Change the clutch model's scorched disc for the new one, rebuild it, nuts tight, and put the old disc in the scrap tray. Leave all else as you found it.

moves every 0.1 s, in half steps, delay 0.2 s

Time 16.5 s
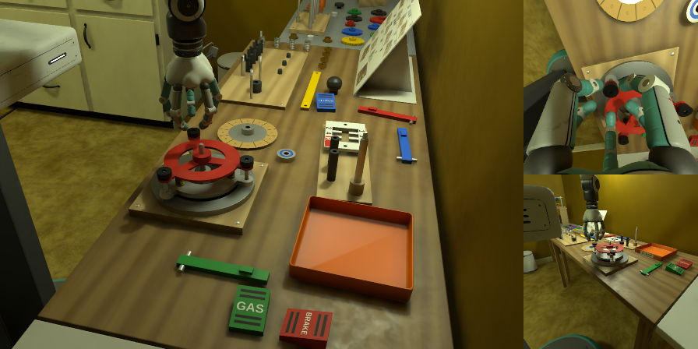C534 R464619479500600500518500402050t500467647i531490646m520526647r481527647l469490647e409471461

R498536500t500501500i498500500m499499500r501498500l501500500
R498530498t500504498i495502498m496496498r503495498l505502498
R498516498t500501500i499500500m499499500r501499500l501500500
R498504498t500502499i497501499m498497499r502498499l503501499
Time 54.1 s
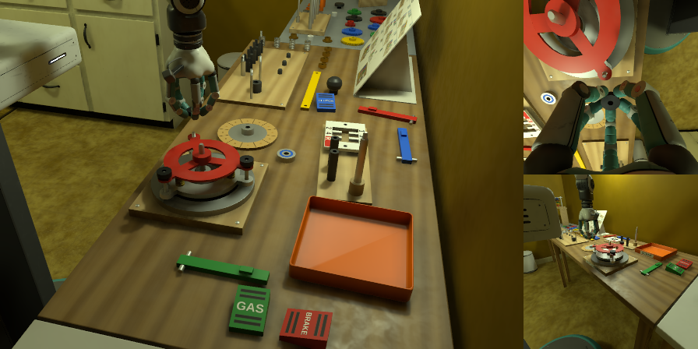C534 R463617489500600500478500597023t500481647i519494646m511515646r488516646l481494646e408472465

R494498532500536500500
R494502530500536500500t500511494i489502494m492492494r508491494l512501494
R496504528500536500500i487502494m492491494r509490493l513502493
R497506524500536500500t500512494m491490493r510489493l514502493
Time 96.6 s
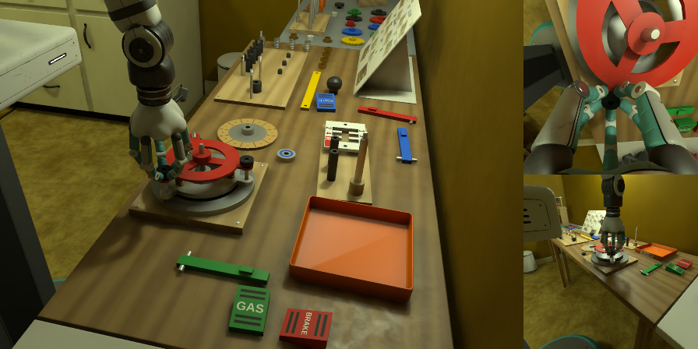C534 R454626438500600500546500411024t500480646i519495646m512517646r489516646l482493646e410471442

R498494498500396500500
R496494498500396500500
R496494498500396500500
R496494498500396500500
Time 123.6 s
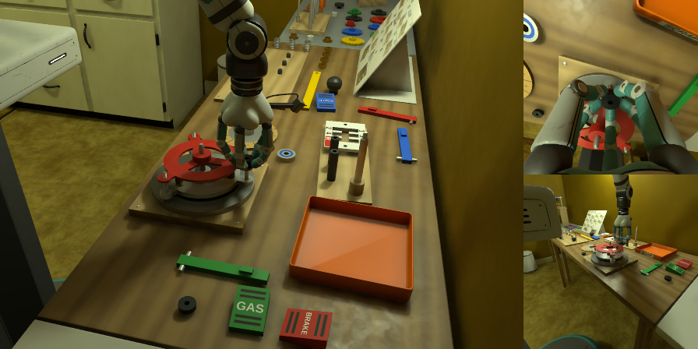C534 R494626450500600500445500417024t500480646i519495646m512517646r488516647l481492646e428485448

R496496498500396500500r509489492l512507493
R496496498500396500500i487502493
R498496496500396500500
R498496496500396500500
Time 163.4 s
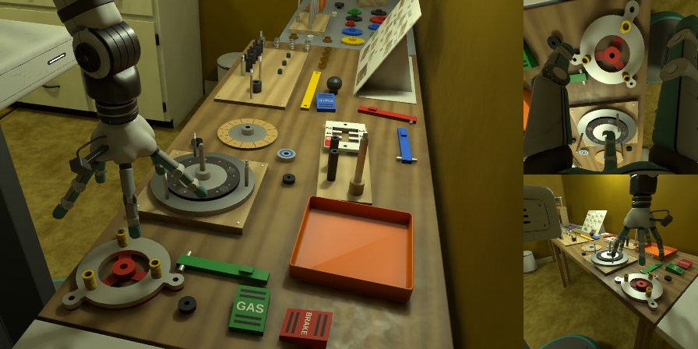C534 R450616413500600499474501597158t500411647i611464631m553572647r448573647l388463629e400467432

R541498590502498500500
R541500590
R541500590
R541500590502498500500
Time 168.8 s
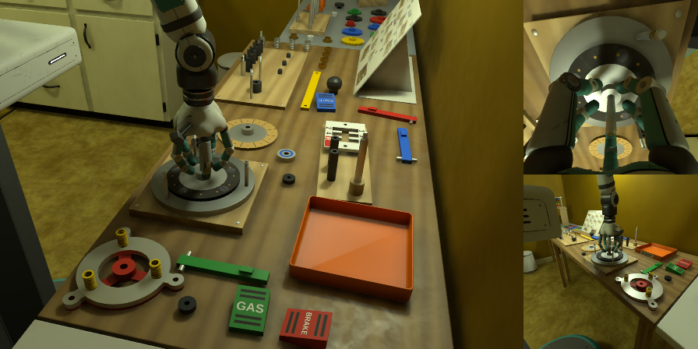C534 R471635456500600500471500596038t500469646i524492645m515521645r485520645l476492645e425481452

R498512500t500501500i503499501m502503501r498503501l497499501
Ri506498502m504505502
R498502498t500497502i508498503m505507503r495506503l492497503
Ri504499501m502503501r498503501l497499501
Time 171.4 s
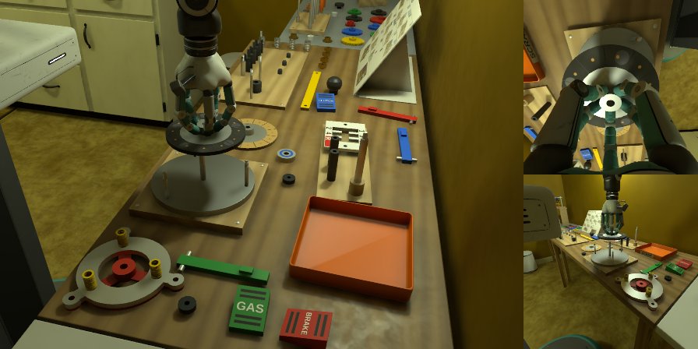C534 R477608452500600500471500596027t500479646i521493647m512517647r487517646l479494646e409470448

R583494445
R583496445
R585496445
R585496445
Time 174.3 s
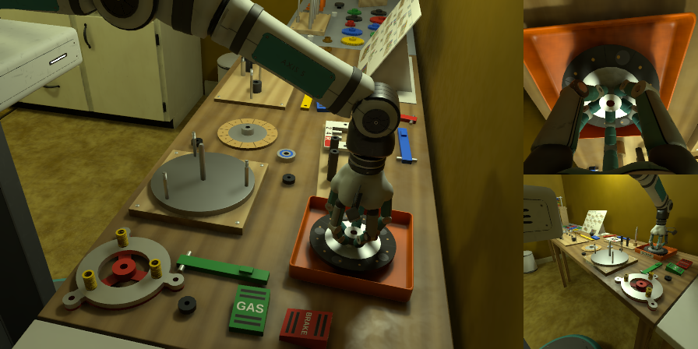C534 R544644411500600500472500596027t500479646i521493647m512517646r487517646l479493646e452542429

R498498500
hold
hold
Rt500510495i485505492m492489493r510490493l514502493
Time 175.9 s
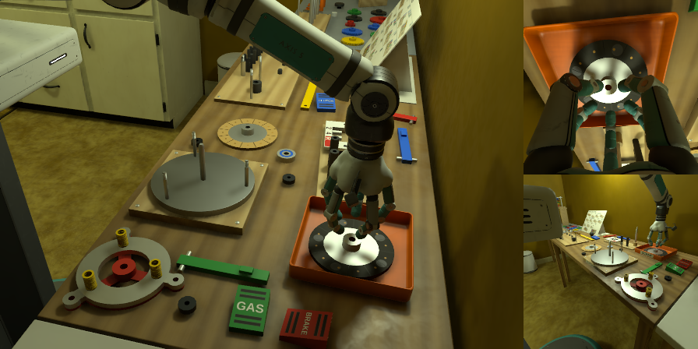C534 R542629416500600500473500596052t500466646i532489646m520527646r480527646l468489646e449524432

R453482593
R453494595
R453498595
R453498597
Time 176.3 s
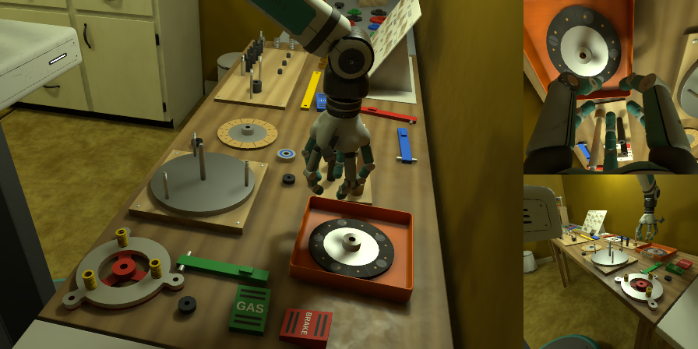C534 R533625434501600500473500596054t500465646i533489647m521529647r480528647l467489646e445509442

R453496597
R451496595
R451498595
R453498597
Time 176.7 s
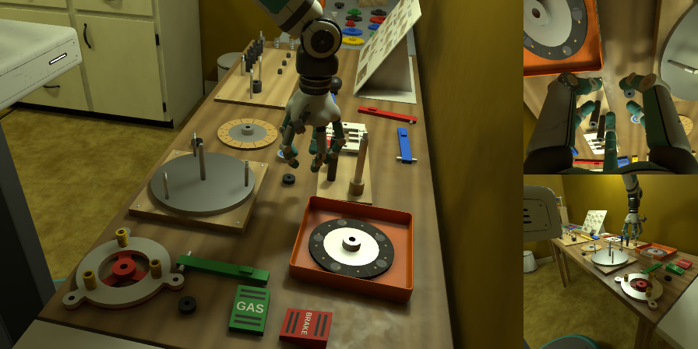C534 R523625456500600500473500596054t500465646i533489647m521529647r480528647l467489646e440500452

R453498597
R453496597
R451498595
R453498595
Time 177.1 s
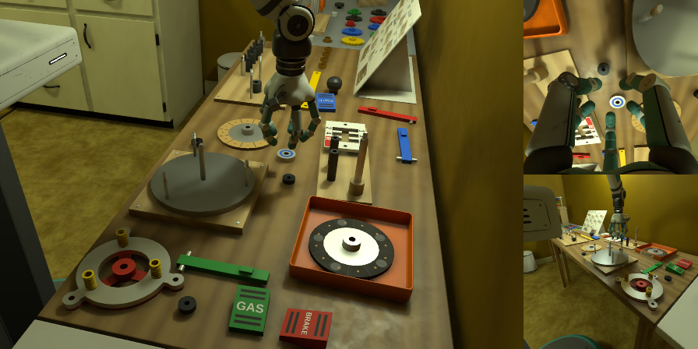C534 R513625478500600500473500596054t500465646i533489647m521529647r480528647l467489646e436496463

R453498597
R453502597
R453508595
R455522587
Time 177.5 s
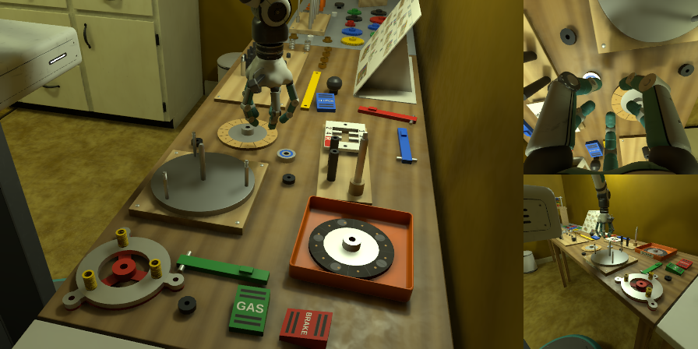C534 R503625499500600500473500596054t500465646i533489647m521529647r480528647l467489646e431494474

R462538574
R475546547
R487542523
R494522506502502500500
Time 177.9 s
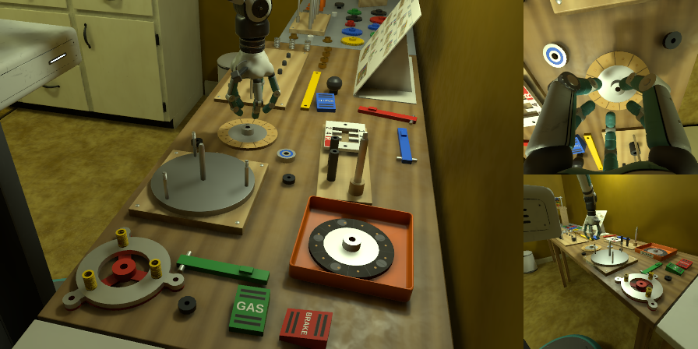C534 R494633518500600499473501596054t500465646i533489647m521529647r480528647l467489646e430499483

hold
R498496498
hold
hold
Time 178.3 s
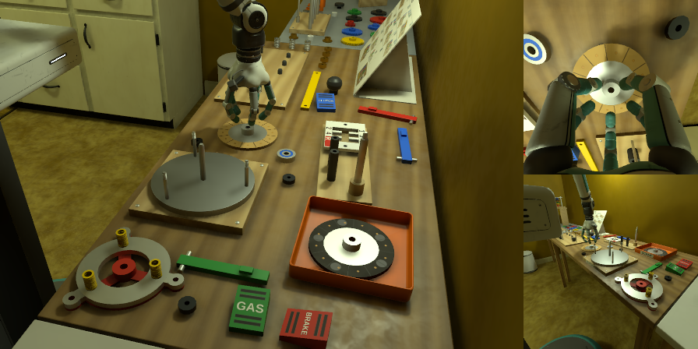C534 R493636519500600500474500597054t500465646i533489647m521529647r480528647l467489646e431501484

hold
R498508498t500503500i497501500m498497500r502497500l503501500
R498522500t500504500i496502500m497496500r503496500l504502500
R498532500t500504500l504502500
R496536500t500503499i495502498m497496498r503496498l505502498
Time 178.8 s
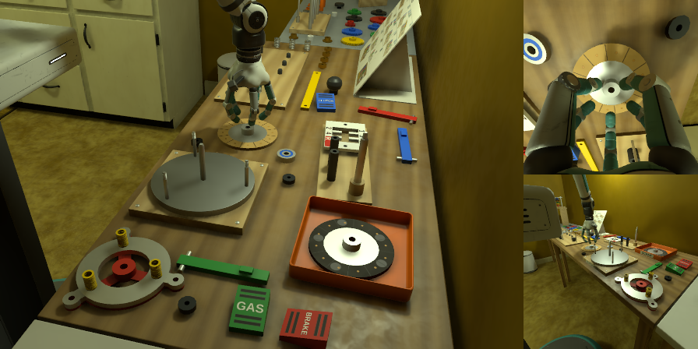C534 R494638519500600500474500597051t500466646i532490647m520527647r480527647l468490646e432502484

R498530500t500501500i499500500m499499500r501500500l501500500
R498522498t500502499i497501499m498497499r502497499l503501499
R498510498t500506498i491503497m494492497r506492497l509503497
Rt500500501i501499501m501501501r499501501l499500501
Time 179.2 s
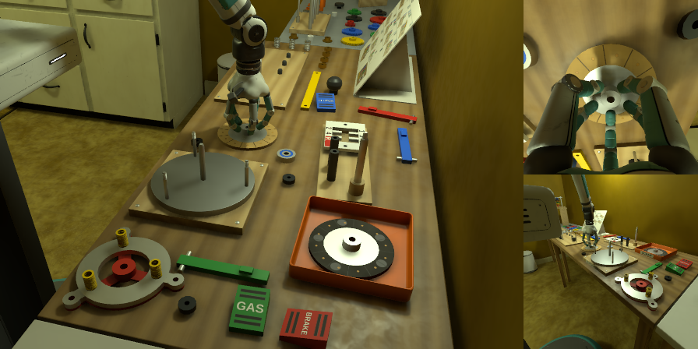C534 R494645520500600500474500597043t500470646i528491646m517524646r483524646l472491646e434507486

hold
Ri505498502l495498502
Rt500501500i499500500m500499500r501499500l500500501
Rt500505500i495502500m497495500r504495500l505501500
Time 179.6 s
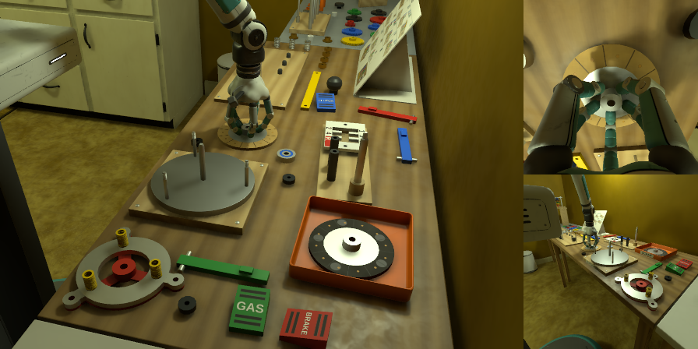C534 R494646520500600500474500597042t500471647i527491647m517523646r483523646l473492646e434507486

Rt500508500i491503500m494493500r505492500l509502500
Rt500510500i490504500m493491500r506491500l510503500
Rt500505500i497501500m497496500r503495500l505502500
Rt500502499i495502498m498497498r503496498l503501498
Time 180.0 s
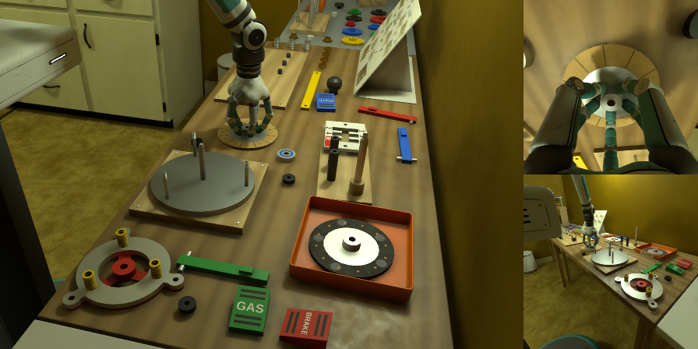C534 R493646520500600500474500597031t500477647i523492647m514519647r486518647l478493647e434507486

Rt500507496i488504493m494491494r507491493l510503494
Rt500512493i482506489m489486490r511485489l516505490
R498496498t500513492i480507488m488484489r513484488l518506489
R498480498t500513493i481507489l517505490
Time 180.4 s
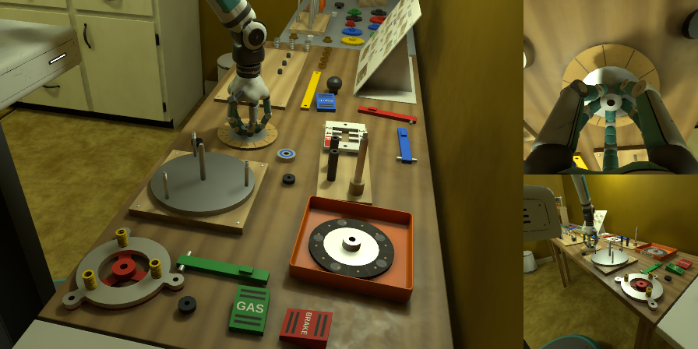C534 R493646520500600500474500597027t500479647i521493647m513517647r487517647l480493646e434507486

R498460500t500512494m489485490
R498436500l517505491
R498416498
R498408496
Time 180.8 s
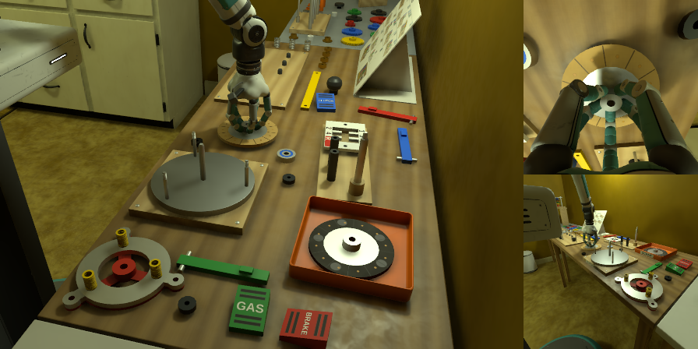C534 R493641520500600500474500597027t500479646i521493647m512517647r487517647l480494646e432502484

R495410490
R488418469
R479428445
R472448425
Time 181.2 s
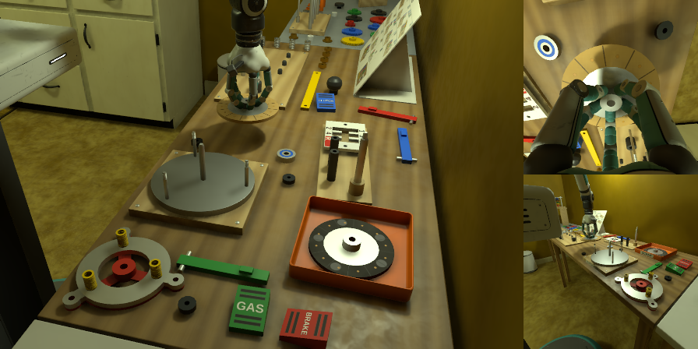C534 R493623518500600500474500597027t500479646i521493647m512517647r487517647l480494646e425490479

R467468414
R465484406
R463492404
R463496404
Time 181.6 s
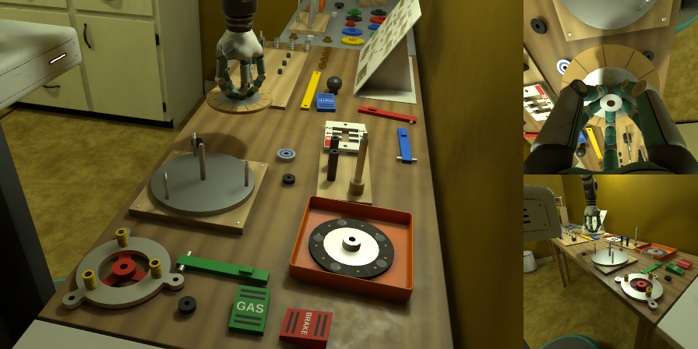C534 R487613501500600501474499597027t500479646i521493647m512517647r487517647l480494646e418480469

R463496404
R463496404
R465496404l517504491
R465496406
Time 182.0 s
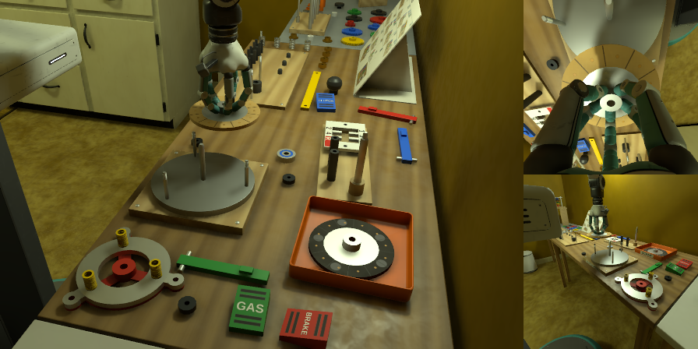C534 R479613480500600501474499597027t500479646i521493647m512517647r487517647l480494646e413474459

R467496412
R472496431
R481494453
R491496476
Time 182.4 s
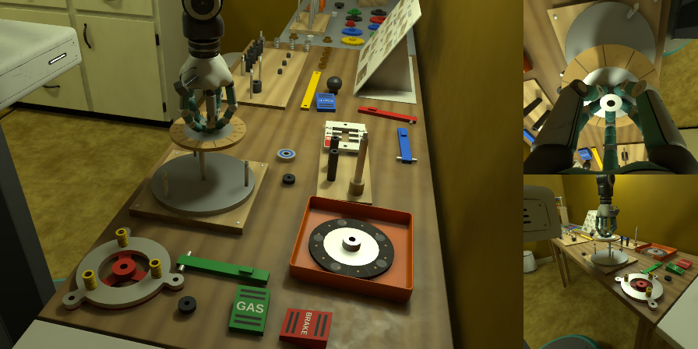C534 R472613460500600501474499597027t500479646i521493647m512517646r487517647l480493646e409470451

R496496492r514486490l517504491
hold
hold
R498504500
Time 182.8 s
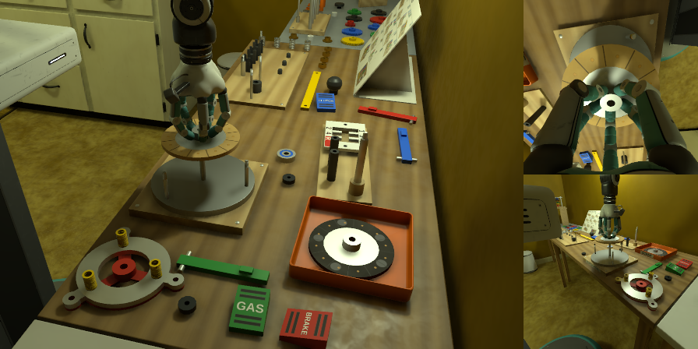C534 R471613455500600500474500596027t500479646i521493647m512517646r487517647l480493646e408470450

R498512500
R498516500
R498518498
R498528498
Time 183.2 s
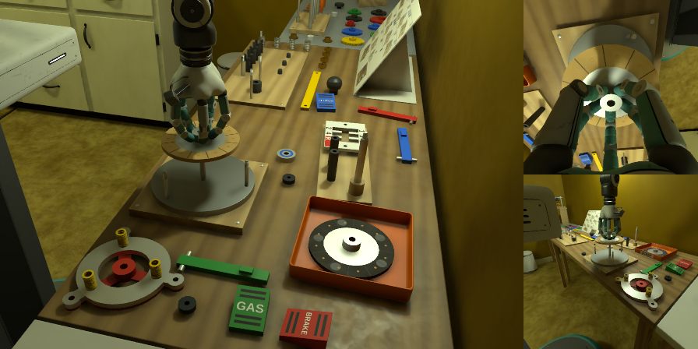C534 R471616456500600500474500597027t500479646i521493647m513517647r487517647l480493646e411471451

R498542498
R498550498
R498552498
R498550500
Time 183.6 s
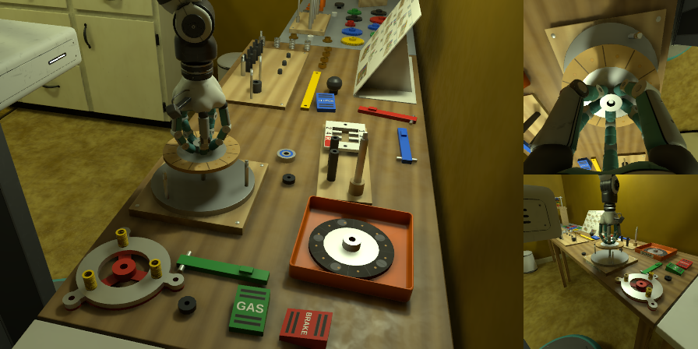C534 R471624456500600500474500596027t500479646i521493647m513517647r487517647l480493646e418476451

R496546500i482508489r514485489l517503491
R496534498
R498522498
R498508498
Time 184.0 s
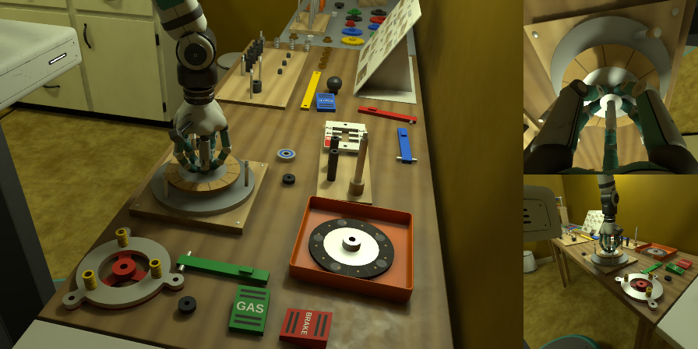C534 R471636456500600500474500597027t500479646i521493647m513517647r487517647l480493646e426482452

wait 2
Rt500506497i490504495m494492495r507492495l509502496
Rt500501500i499500500m500499500r500499500l501500500
Rt500499500i501500500m500501500r500501500l499500500
Rr500501500
Rt500499499i500500499m500500499l500500499
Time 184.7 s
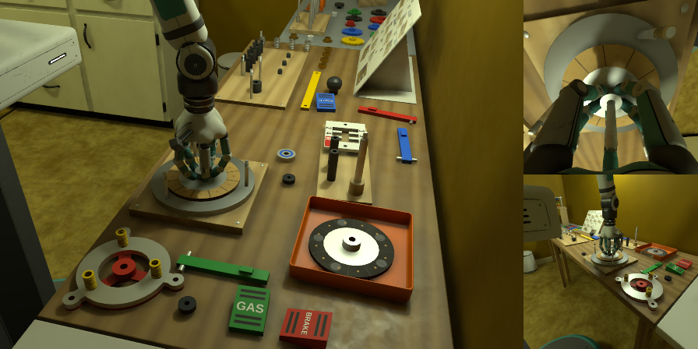C534 R471638456500600500474500597030t500477647i523492647m513519647r486518647l478493647e426483452

R498494498i501500499m501501499r500501499l499499499
R498482498t500495500i504499500m503504500r497504500l496498500
R498464500t500492500i509497500m506508500r494509499l492497500
R496442500t500489500i510497500m506509500r493510500l490497500
R496424498t500489500i510497500m507509500r493509500l489497500
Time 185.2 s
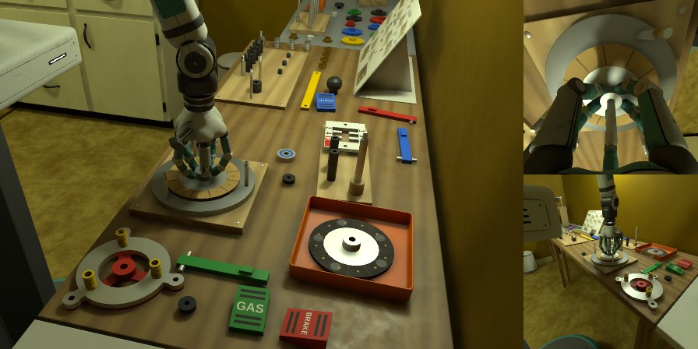C534 R471635456500600500474500597036t500474646i526492647m515521646r485521647l476492646e424481452

R498416496t500489500i510497500m506509500r494509500l488497500
R496414492t500489500i511497500m507509500r494509500l488496500
R487418475t500489500i511496500m507509500r494509500l489496500
R478426455t500489500i511496500m507509500r493509500l489496500
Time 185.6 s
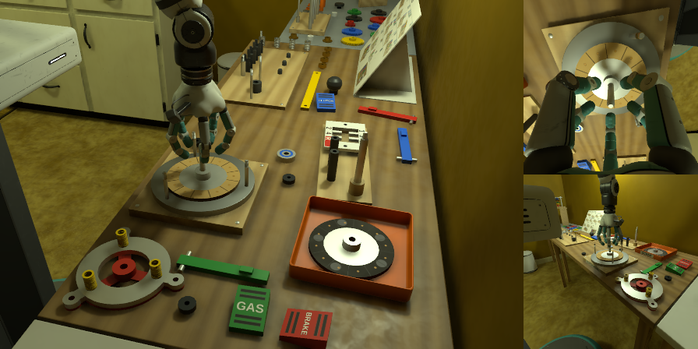C534 R470616455500600500474500597067t500458646i540487647m524533646r476533647l461487646e411471450

R466446434500502500500t500489500i511496500m507509500r493509500l489496500
R460466418t500489500i511497500m507510500r493510500l489496500
R457482408t500489500i511497500m507510500r493510500l489497500
R455494406t500489500i511496500m507510500r493510500l489497500
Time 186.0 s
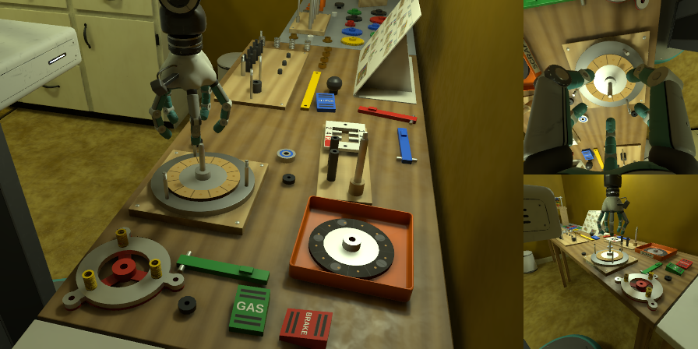C534 R465605444500600500475500597092t500445646i551483647m531543647r469543647l449483646e397464445

R455498406t500489500i511496500m507509500r493509500l489497500
R453500406t500489500i511496500m506509500r493509500l489496500
R455500404t500490500i511497500m506509500r494509500l489496500
R455504404t500490500i511497500m506509500r494509500l489496500
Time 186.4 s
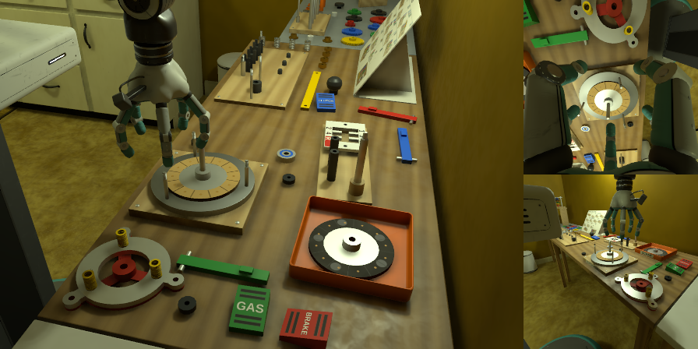C534 R456603423500600501475499597121t500431646i565479647m540555647r460555647l436479647e391463439

R455514408t500489500i511497500m507509500r494509500l489497500
R457530414t500489500i511496500m507509500r493509500l489497500
R466552430t500491500i508497500m506508500r494508500l491497500
R477572447
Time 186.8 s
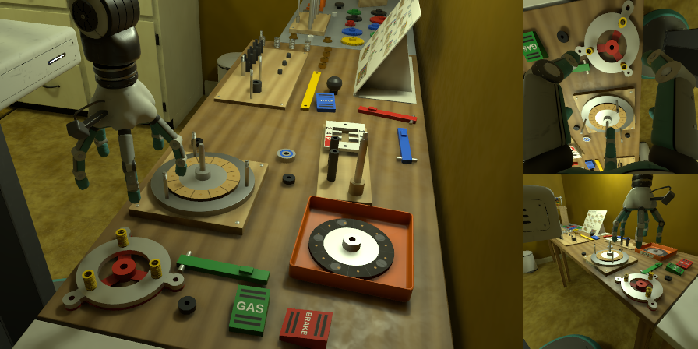C534 R446606403500600501475499597149t500417647i579475647m548567647r452567647l422475647e391464432

R488586471
R493588490
R498570500
R498548502
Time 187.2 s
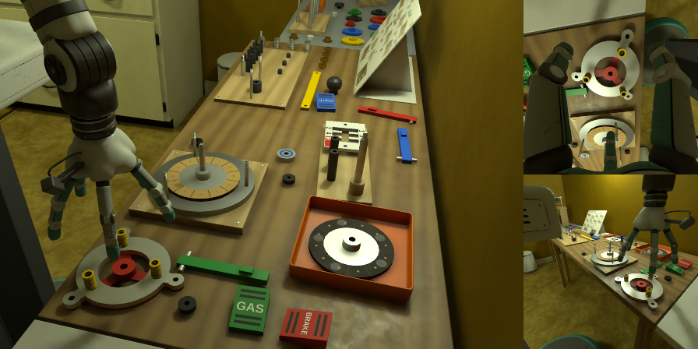C534 R442622394500600501475499597158t500410647i585472647m553573647r447573647l414472647e403472420

R498524502
hold
R498498500
hold
